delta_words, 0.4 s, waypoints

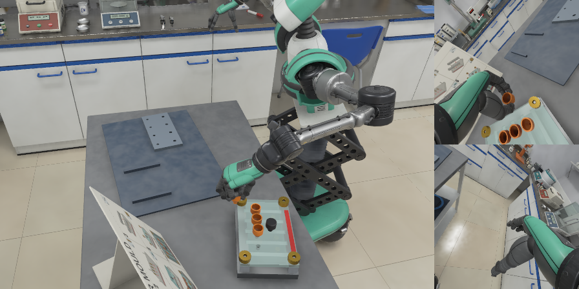R 48 638 1676, 0 100 0, -100 0 2, 96, tips 15 -12 123, 21 106 124, 4 106 125, -13 107 122, -28 104 102. L 68 715 705, 0 100 1, 100 1 -4, 20, tips 15 -29 124, 24 -63 125, 7 -64 125, -10 -41 59, -19 -35 58. Base. Camera 844, 2 61 79, 100 -3 0

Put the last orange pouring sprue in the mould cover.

R right 0 L right 47 down 4 near 88 cw 1 close 14t501484495i498508497m500507497r500501501l501500500 B500500500
